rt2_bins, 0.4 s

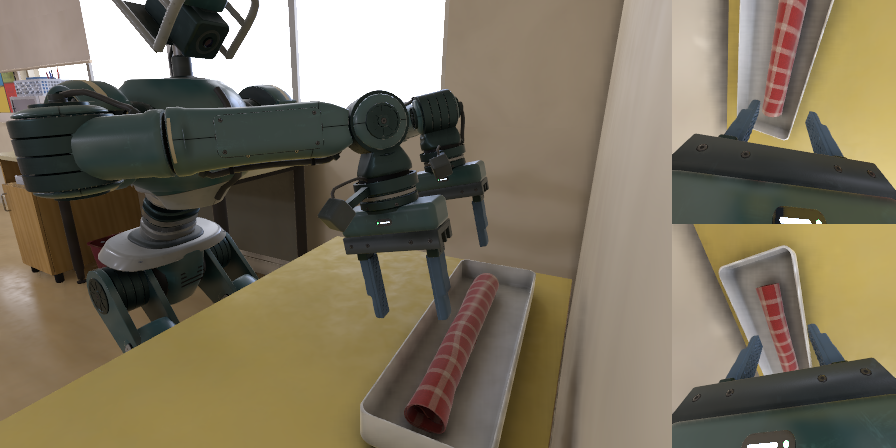R 602 -175 110, 24 1 -97, -97 -5 -24, 65. L 588 65 113, 25 1 -97, -97 -4 -25, 65. Base. Camera 755 -567 340, -52 80 -30, 84 54 -2

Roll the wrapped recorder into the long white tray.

0 105 127 148 128 128 128 93 104 128 147 128 127 128 92 128 128 128
